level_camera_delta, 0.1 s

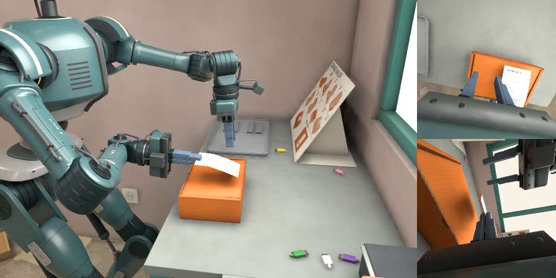R -35 396 846, 99 7 -16, 7 -100 0, 0. L 57 373 920, 9 100 0, -15 1 -99, 36. Base. Camera 519, 0 37 93, 100 1 0

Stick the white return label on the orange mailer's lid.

R499521499500499503499 L494511457500500500500 B500500500
